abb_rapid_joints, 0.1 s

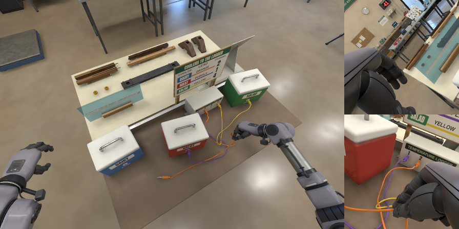R joints -4 44 91 76 -59 -23, 431 -419 886, -12 32 -94, 94 35 0, 0, tips 15 43 125, 21 52 126, 5 45 62, -12 43 56, -28 40 51. L joints -12 46 126 20 -50 20, 490 394 1075, 38 8 -92, -92 17 -36, 40, tips 15 -19 124, 23 -75 126, 5 -74 125, -13 -75 122, -34 -75 110. Torso joints 563. Base. Head -15 60. Camera 225 -17 1659, 48 -13 -87, -26 -97 0
T_ROB_R: MoveAbsJ [-3.7,43.7,91.0,76.0,-59.1,-23.0], vmax, fine, tool0;
T_ROB_R: g_MoveTo 0.0;
T_ROB_R: Set_thumb [14.9,43.4,125.3];
T_ROB_R: Set_index [20.8,52.0,126.1];
T_ROB_R: Set_middle [5.0,44.7,62.4];
T_ROB_R: Set_ring [-11.8,43.2,55.6];
T_ROB_R: Set_little [-27.8,40.4,50.8];
T_ROB_L: MoveAbsJ [-12.2,45.6,125.7,20.0,-49.5,20.4], vmax, fine, tool0;
T_ROB_L: g_MoveTo 40.2;
T_ROB_L: Set_thumb [14.8,-19.1,124.3];
T_ROB_L: Set_index [23.0,-74.5,125.6];
T_ROB_L: Set_middle [5.0,-74.0,125.3];
T_ROB_L: Set_ring [-13.2,-74.6,121.8];
T_ROB_L: Set_little [-34.0,-75.2,109.6];
Set_torso [562.7];
Set_base [0.0,0.0,0.0];
Set_head [-15.0,60.0];

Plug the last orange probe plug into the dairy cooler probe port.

T_ROB_R: MoveAbsJ [-8.9,42.7,96.9,73.0,-56.4,-19.6], vmax, fine, tool0;
T_ROB_R: Set_thumb [17.1,61.7,118.6];
T_ROB_R: Set_index [20.1,35.6,119.4];
T_ROB_R: Set_ring [-11.6,43.3,55.6];
T_ROB_R: Set_little [-27.6,40.5,50.9];
T_ROB_L: MoveAbsJ [-12.2,45.6,125.7,20.1,-49.6,20.3], vmax, fine, tool0;
T_ROB_L: g_MoveTo 40.3;
T_ROB_L: Set_thumb [15.1,-19.3,124.2];
T_ROB_L: Set_index [23.2,-73.9,125.8];
T_ROB_L: Set_middle [5.0,-73.7,124.8];
T_ROB_L: Set_ring [-13.6,-74.3,121.8];
T_ROB_L: Set_little [-34.3,-75.4,109.5];
Set_base [0.0,0.3,0.0];
